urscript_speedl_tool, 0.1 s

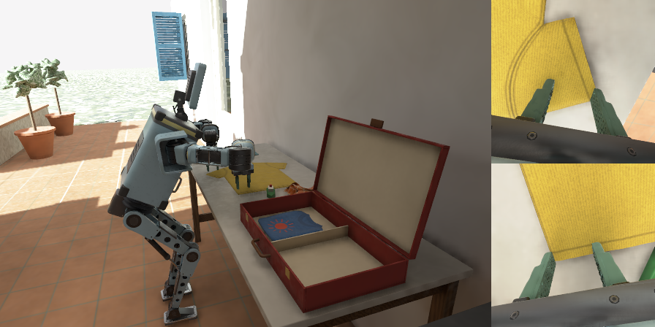R -33 639 1565, 1 100 0, 95 -1 32, 50. L -226 638 1863, 0 100 -1, -95 0 -31, 50. Base. Camera 1480, -1 31 95, 100 3 0

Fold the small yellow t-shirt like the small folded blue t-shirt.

speedl(in_tool([-0.001, 0.002, 0.027, 0.00, 0.00, 0.00]), a=5) # right
rq_move(138) # right
speedl(in_tool([0.000, 0.000, 0.022, 0.00, 0.00, 0.00]), a=5) # left
rq_move(139) # left
set_base([0.000, 0.000, 0.00])
